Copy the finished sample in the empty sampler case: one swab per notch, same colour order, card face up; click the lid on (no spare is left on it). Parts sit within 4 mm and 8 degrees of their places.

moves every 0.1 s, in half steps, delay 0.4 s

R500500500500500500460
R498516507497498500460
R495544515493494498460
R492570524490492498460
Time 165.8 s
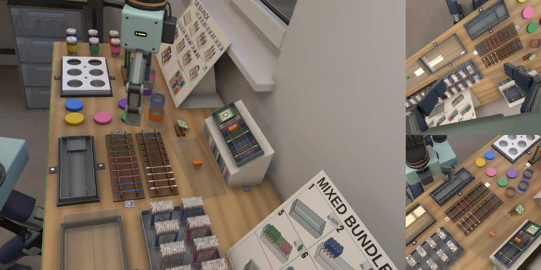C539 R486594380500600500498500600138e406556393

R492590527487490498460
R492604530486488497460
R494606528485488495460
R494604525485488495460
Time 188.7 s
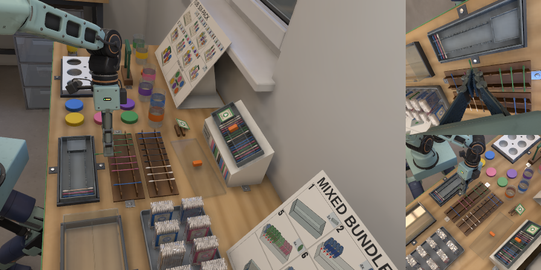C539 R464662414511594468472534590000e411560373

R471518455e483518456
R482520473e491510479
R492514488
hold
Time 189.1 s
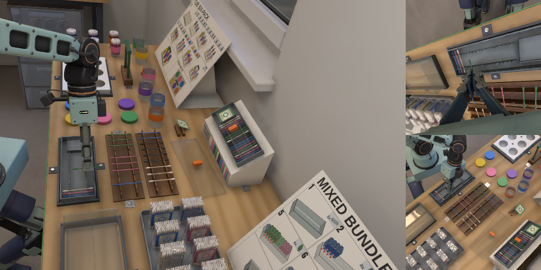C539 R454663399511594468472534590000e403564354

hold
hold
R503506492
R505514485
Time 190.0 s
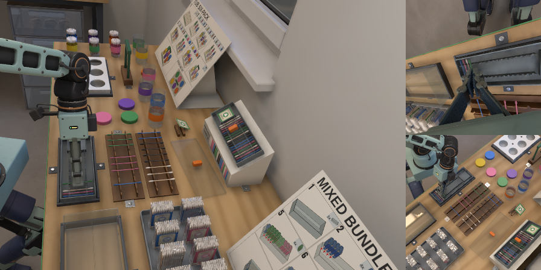C539 R451668391510594467472534590000e400568347

R501472501e496506487
R508464509500500500505e500504494
R519464515e507494513
R537476528e522480540
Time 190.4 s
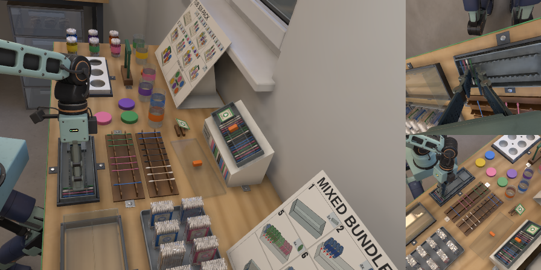C539 R451669391510594467472534590009e400567347

R554492542e535472566
R565500551e540472580
R568500554e542478582
R567504553e548488571
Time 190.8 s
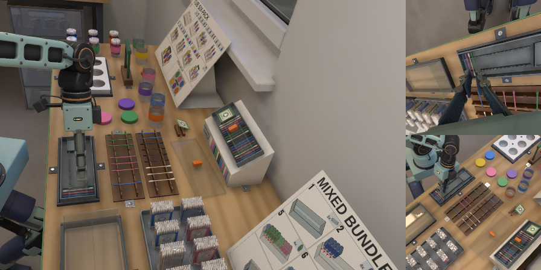C539 R455661393510594468472534590012e400568347

R561510547e555500550
R544518535
R526522522
R511514509
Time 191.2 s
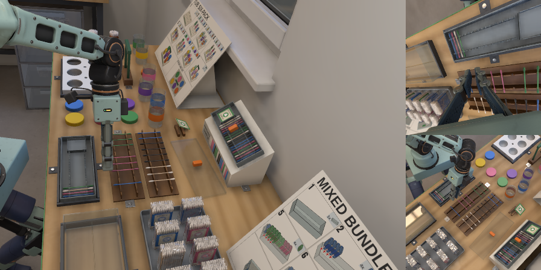C539 R469661404509594467472534590012e409562364

hold
hold
R502512493
R503524489
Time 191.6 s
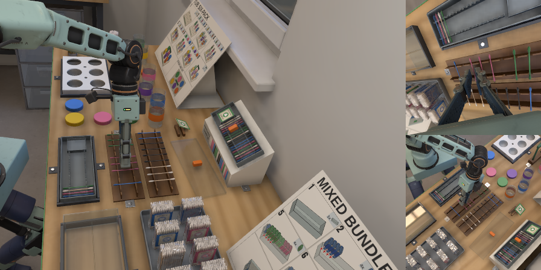C539 R477664411509594467472534590012e420563371

R502522490
R500512497
hold
R500502500
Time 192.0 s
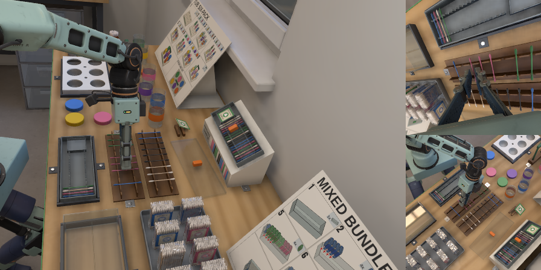C539 R478666410510594467472534590012e421564371

R500500500500500500488
hold
R500500500
hold
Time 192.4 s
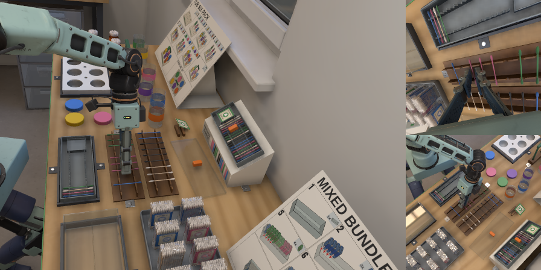C539 R478669409510594467472534590012e422564370

hold
hold
R500498500
R500484500
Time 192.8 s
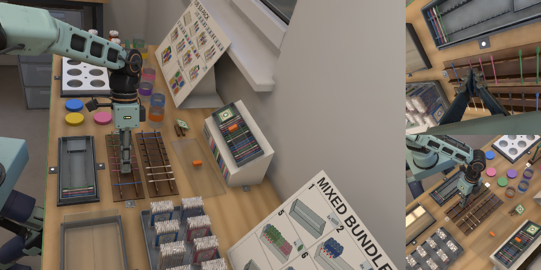C539 R478669409510594467472534590001e422564370

R499470499
R486470491
R469478485
R444486473e444490473
R422494461e441500443
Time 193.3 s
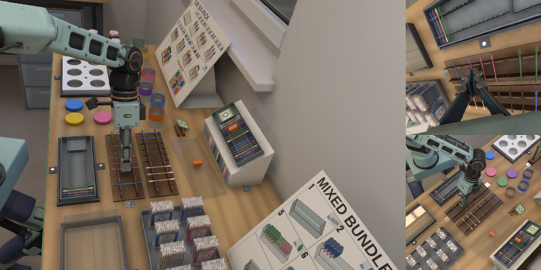C539 R478666409510594467472534590001e421564370

R411502452e447512424
R411510455e455522421
R429516466e469522441
R455520479e485514467
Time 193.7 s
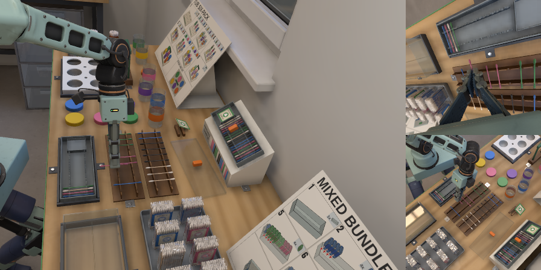C539 R469662405511594468472534590001e411561368

R479516490e497504489
hold
hold
hold
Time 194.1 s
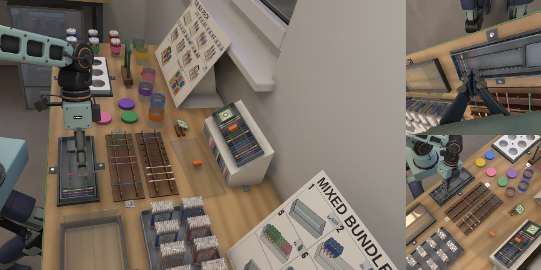C539 R452664397511594468472534590001e400565352

R503506492
R505514485
R505516487
R502512496501500499510
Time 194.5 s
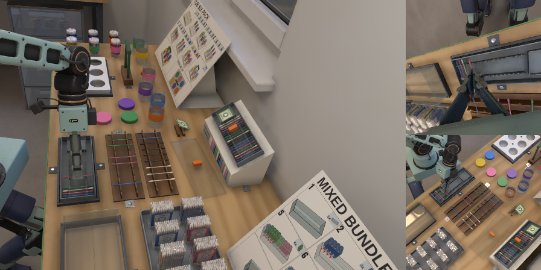C539 R450666396510594467472534590001e400566350

R501506499
R501500499
R500486500
R501472501e497506489
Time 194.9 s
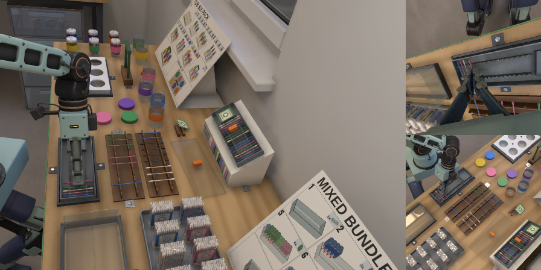C539 R451669393510594467472534590001e400566350

R514464503e502502496
R534466507e510494513
R562476513e526484542
R589492518e542478565
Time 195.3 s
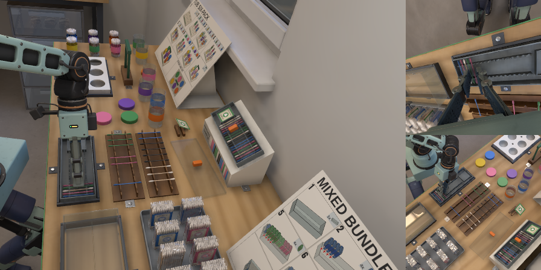C539 R451667393510594468472534590016e399566349

R600504521499500499495e553482571
R596510519e562496557
R575516515
R546520508
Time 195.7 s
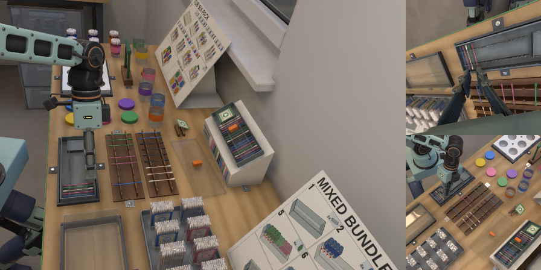C539 R461661395510594468472533590016e401565352

R521514505
hold
R500500500
hold
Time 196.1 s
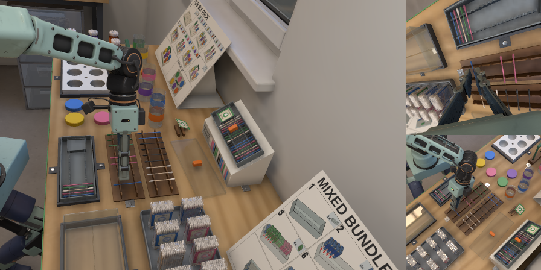C539 R478663398509594467473534590011e415564364

R501502499
R503512494
R503520489
R502520490
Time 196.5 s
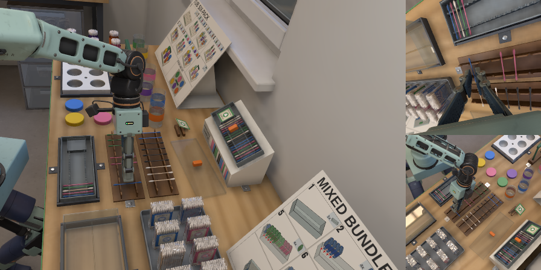C539 R481665399510594467473534590011e417565364

R500514497
R500506500
hold
R500500500500500500489
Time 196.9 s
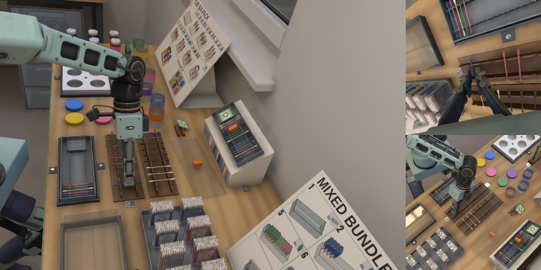C539 R481667397510594467473534590011e418565363

hold
hold
hold
hold
hold
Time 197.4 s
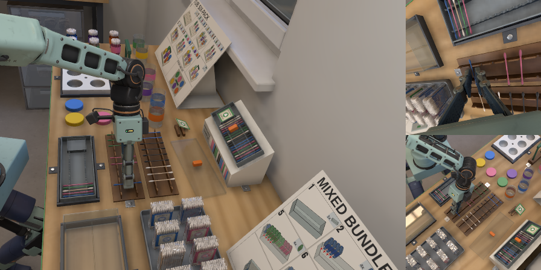C539 R481669397511594467473534590011e419566363

R500496500
R500484500
R499472499
R489470500
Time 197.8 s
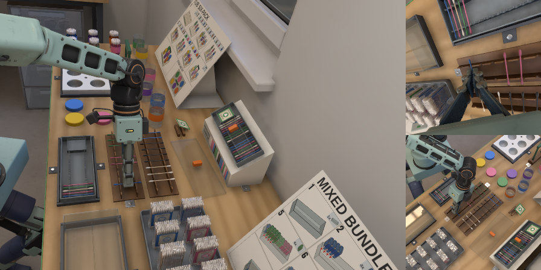C539 R481669397511594467473534590000e419566363

R476476501
R453486500
R434496500e454490489
R421500501e455498473
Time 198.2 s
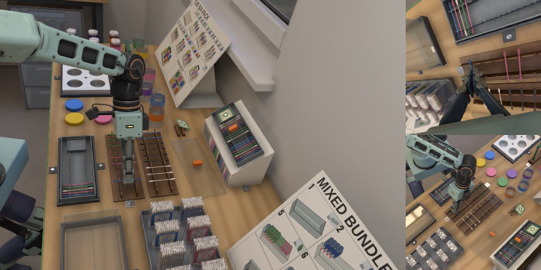C539 R481665397511594468473534590000e417565363

R415500501e461506462
R418504501e470510460
R425510500e478512465
R443518501e489508480
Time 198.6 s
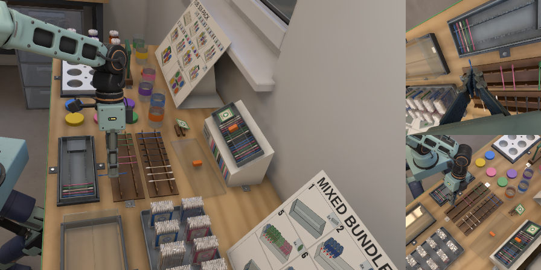C539 R469662398511594467473535590000e407562363

R465520501e499504493
R484514501
hold
hold
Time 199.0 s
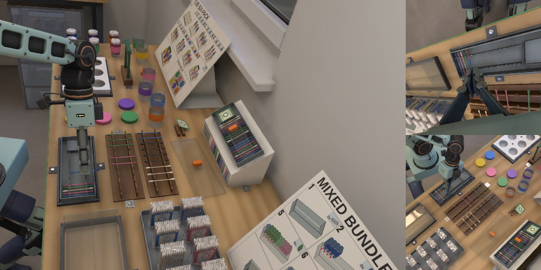C539 R452663398512594467473535590000e399564354

hold
R503506492
R505514485
R505516487
R502512493500500500510
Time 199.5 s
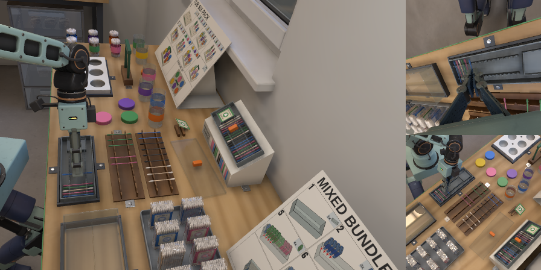C539 R449666398510594467473534590000e399564353

R500506497
R500500500500500500503
R501486501
R501472501500500500496e496508484
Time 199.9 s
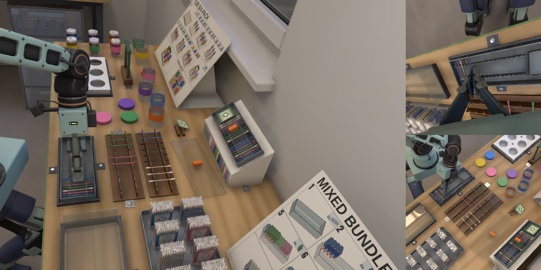C539 R450668396510594468473534590000e399564353

R505464509501500501500e500506489
R515464522e507498507
R530476540501500501500e519484540
R545492556504500502500e527474566
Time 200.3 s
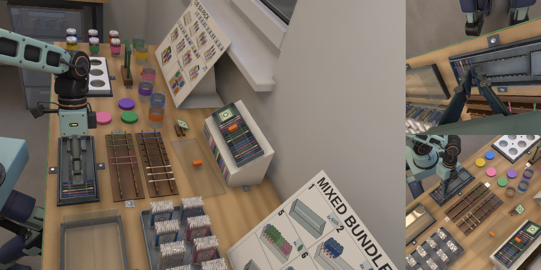C539 R450668396510594467473534590007e399564353

R553498568504500502500e529470586
R553500571506500500500e527474593
R549500566506498500500e518480588
R545500559506498500500
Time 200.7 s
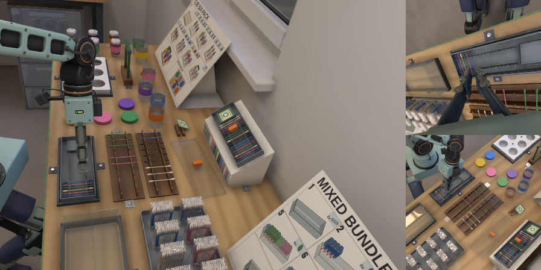C539 R454661400509595469472533590011e400564355

R545500559506500500500
R552500566506500500500
R555502572506500500500
R556502574506500500500
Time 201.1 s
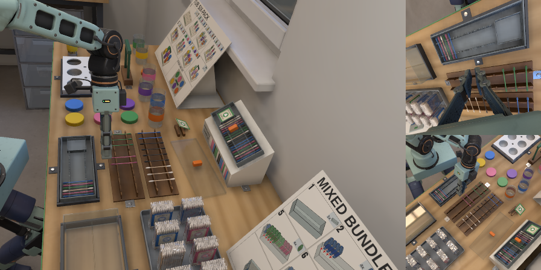C539 R465660415508596472472529591011e406558375

R555504572506500500500
R551508568506500500500
R544512558506498500500
R532516539e549536508
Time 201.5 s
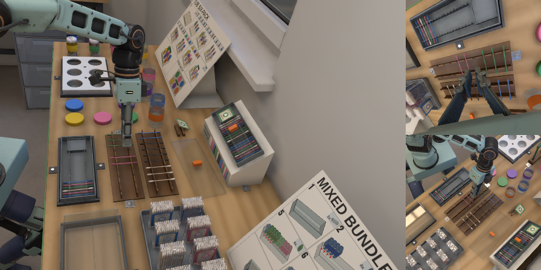C539 R477660429507597475472526592011e422562381

R518518522504500499500e540534493
R508510509e519518491
Re502502496
hold
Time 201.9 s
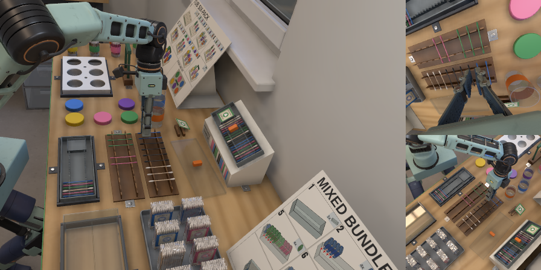C539 R488662444505598478471522593011e439571387

hold
R502512496
R503524492
R503524492
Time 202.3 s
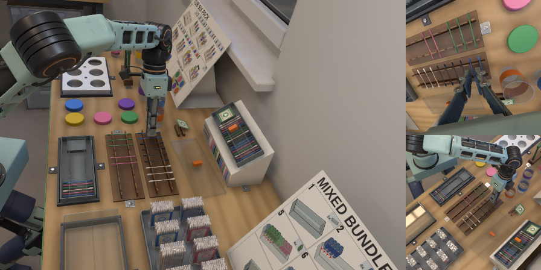C539 R490664447506598480471521594011e444576386

R500514497
R500506500
hold
hold
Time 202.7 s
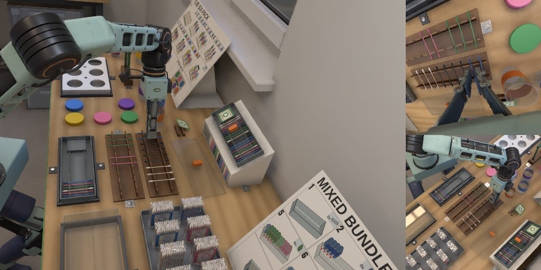C539 R491667446506598480471521594011e445577386

R500500500500500500489
hold
hold
hold
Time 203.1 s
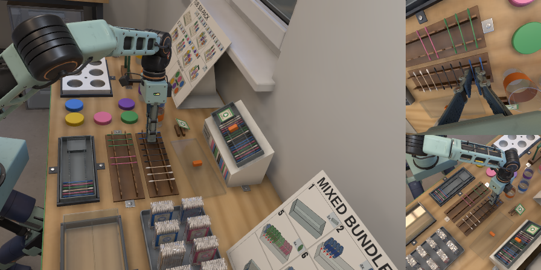C539 R491669445506598480471521594011e445577386

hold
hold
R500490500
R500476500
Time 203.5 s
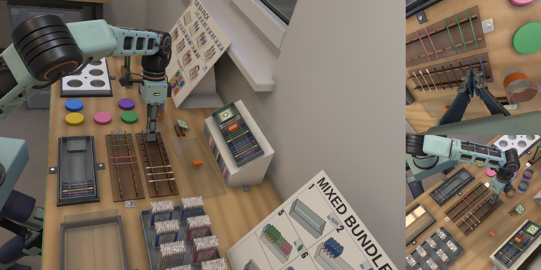C539 R491669445506598480471521594001e445577386

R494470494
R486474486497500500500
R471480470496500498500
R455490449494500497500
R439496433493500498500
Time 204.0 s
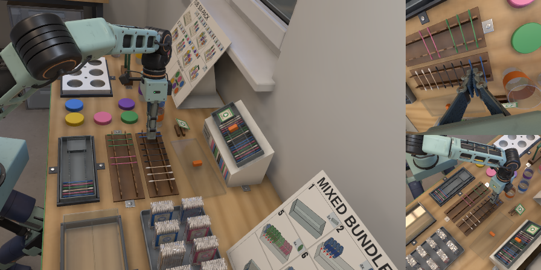C539 R491666445506598480471521594000e444576385

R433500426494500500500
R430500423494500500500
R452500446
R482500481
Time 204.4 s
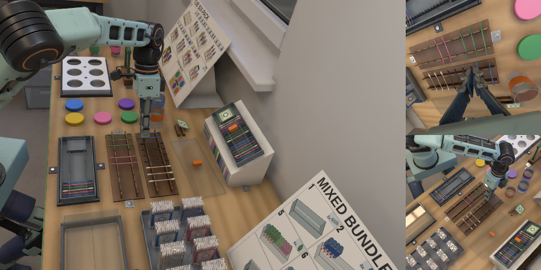C539 R485662438508597478472523593000e436570381

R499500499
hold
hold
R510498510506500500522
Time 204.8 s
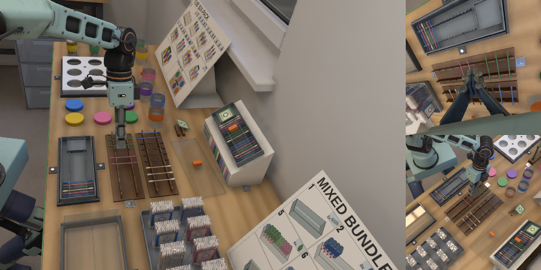C539 R471662424509596474472527592000e418562375

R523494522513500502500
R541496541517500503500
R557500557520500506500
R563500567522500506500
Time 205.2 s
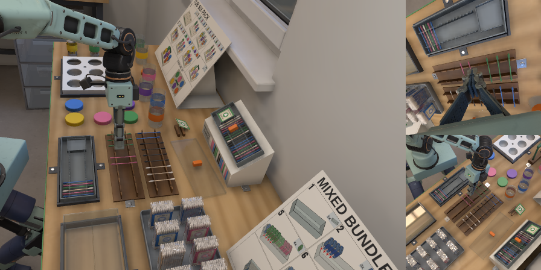C539 R471662424508596474472527592000e419562375

R562500562521500505500
R548500548518500502500
R530500529516500502500
R512498513
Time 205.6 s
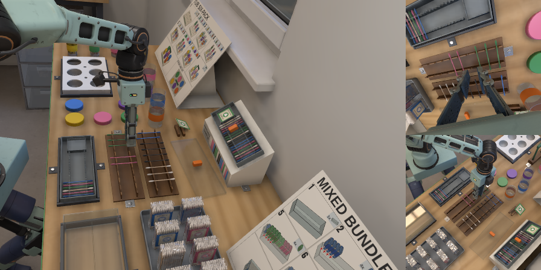C539 R479661432505599486471515595022e428567373

hold
R500500500501500499500
R500500500
R500502500500500500487
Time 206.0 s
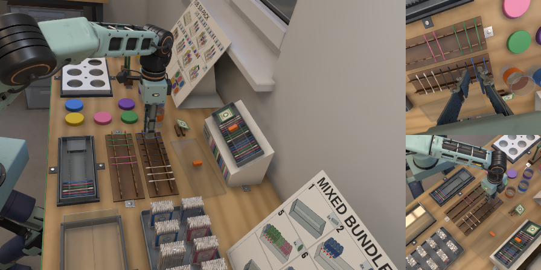C539 R490661442502600499471501596022e438574373

R499508501
R499516501
R501520501
R501520501
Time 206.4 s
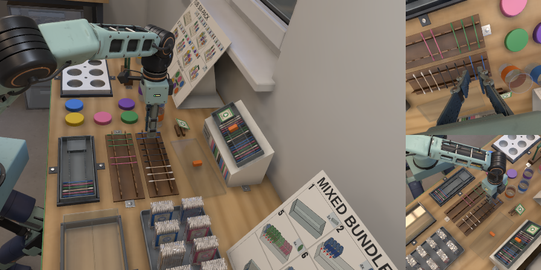C539 R490661443502600501471500596022e439574373

R500516500
R500512500
R500508500
R500504500
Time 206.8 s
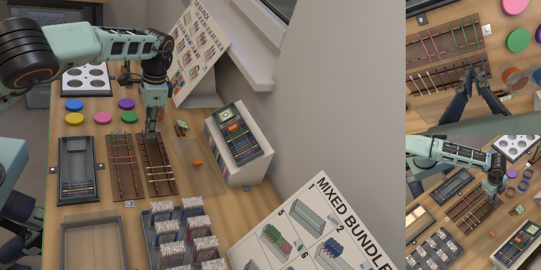C539 R490664443502600501471500596008e440575373

hold
R500502500500500500492
hold
R500500500
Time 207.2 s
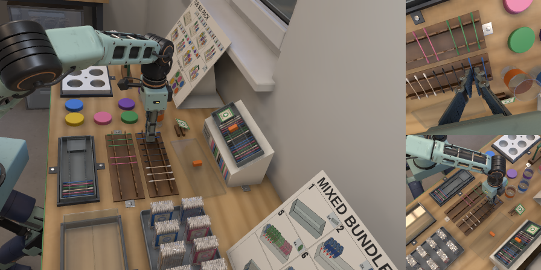C539 R490667443502600501471500596008e441576373

hold
R500496500
R500484500
R499472499
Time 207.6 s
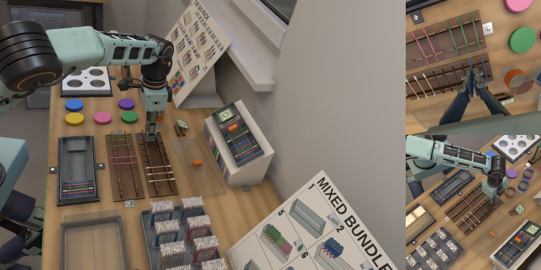C539 R490667443502600501471500596001e441576373

R490474490496500498500
R481484477493500498500
R463492461490500498500
R448498445486500497500
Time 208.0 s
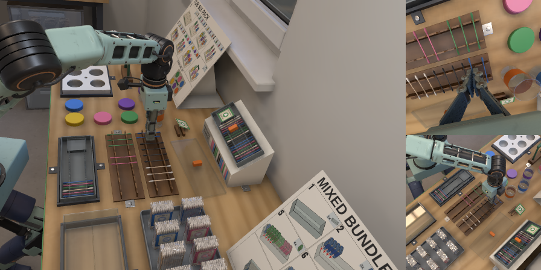C539 R490666443502600501471500596000e440575373

R438500435486500497500
R435500429484500498500e425466483
R433500426484500498500e424472481
R431500425484500498500e423478477
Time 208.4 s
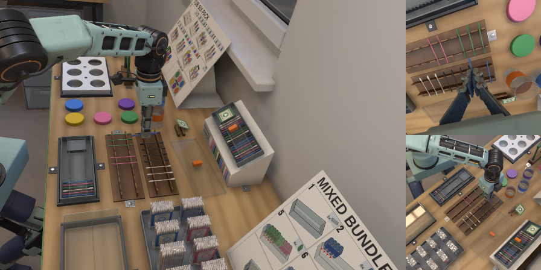C539 R486662438504600496471505596000e434571372

R430500423484500498500e432488466
R431500425484502498500e447502453
R437504430484502498500e460510452
R441510438486500500500e469512458
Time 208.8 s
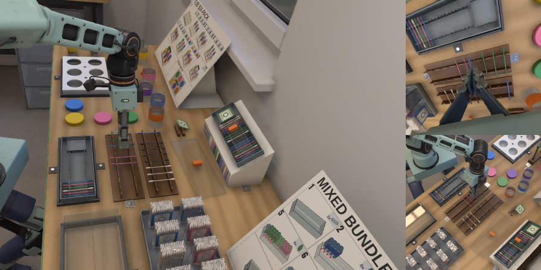C539 R471662423507599485471516594000e416563368

R457516455486500500500e482506478
R474518472489500500500e493498498
R489512488
R497504497
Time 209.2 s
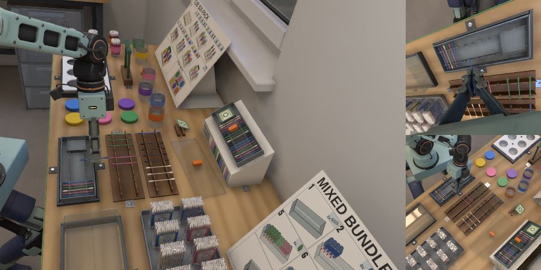C539 R456662407510596475472527592000e403563358

hold
hold
R503506492
R505514485
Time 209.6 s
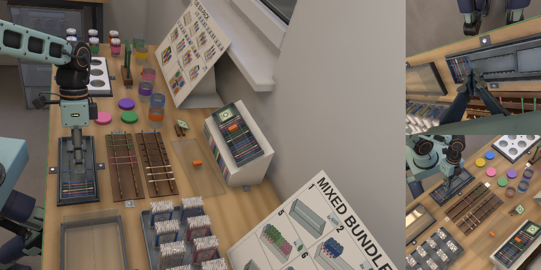C539 R450666401510594467472534590000e400563356

R505516487
R502512493500500500510
hold
R500500500
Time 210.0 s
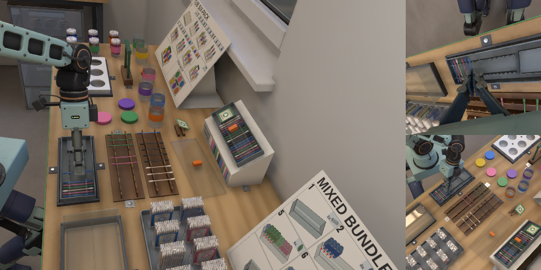C539 R450667399510594468472534590000e400563355

R500486500
R501472501
R511464506e500504492
R524466513e507498507
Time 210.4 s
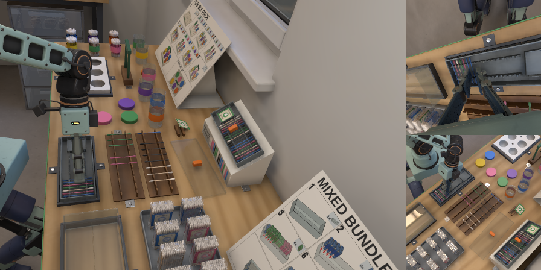C539 R450669398510594468472534590016e400563355

R543478525e516486540
R560490534e524474571
R573498541499500499495e527472590
R578500544e533480590
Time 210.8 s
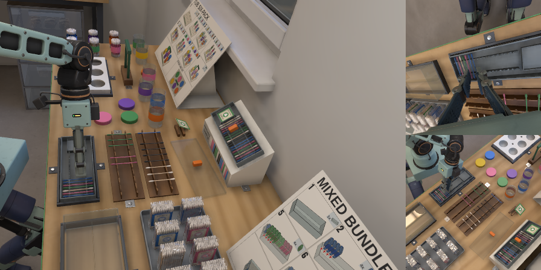C539 R452663399510594468472534590016e400564353

R577500543e554502554
R570500539e582524508
R570502539e592534498
R577502543
